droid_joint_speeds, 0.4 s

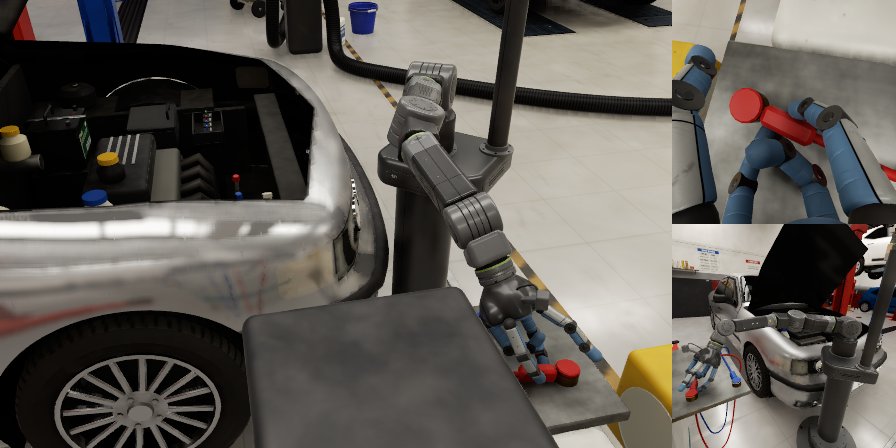R joints -13 83 75 34 126 -52 -62, 654 502 843, 20 61 -77, 26 -79 -56, 50, tips 0 -86 147, 17 0 150, 0 -21 94, -23 -2 151. Camera 1378 612 1537, -70 -47 -54, -55 84 -1

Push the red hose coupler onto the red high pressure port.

[-0.01, 0.00, 0.01, -0.02, 0.01, -0.05, -0.04, 0.67, 0.000, 0.000, 0.000, 0.000, 0.000, 0.000, 0.000, 0.000, 0.000, 0.003, 0.000, -0.001]
